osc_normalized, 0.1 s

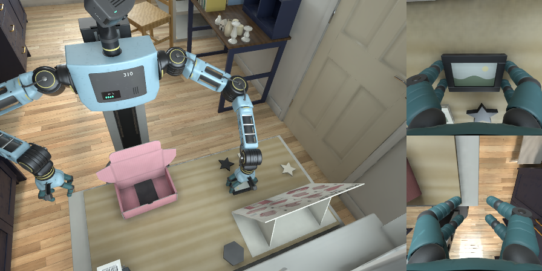R 361 -301 150, 0 0 -100, 0 -100 0, 40, tips 19 -28 131, 19 28 131, -19 28 131, -19 -28 131. L 499 413 26, 0 0 -100, -5 -100 0, 95, tips 19 55 131, 19 -56 131, -19 -55 132, -19 56 132. Base. Camera 934 -27 1051, -57 29 -77, 36 93 8

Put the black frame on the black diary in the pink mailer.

[0.000, 0.000, 0.000, 0.000, 0.000, 0.000, 0.27, 0.000, 0.000, 0.000, 0.000, 0.000, 0.000, 0.000, 0.000, 0.000, 0.000, 0.000, 0.000, 0.000, -0.003, 0.016, 0.000, 0.000, 0.000, -0.43, 0.000, 0.000, 0.000, 0.000, 0.000, 0.000, 0.000, 0.000, 0.000, 0.000, 0.000, 0.000, 0.000, 0.000, 0.000]
